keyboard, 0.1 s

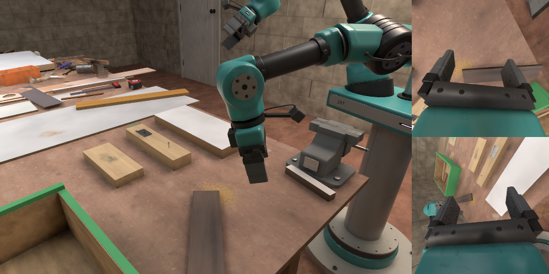R 74 127 982, -71 58 -40, 0 57 82, 94. L 114 336 518, 26 96 -9, -20 -3 -98, 94. Camera 471, -1 46 89, 100 1 0

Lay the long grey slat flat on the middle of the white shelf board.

L> a7 f2 k3 e6 l1
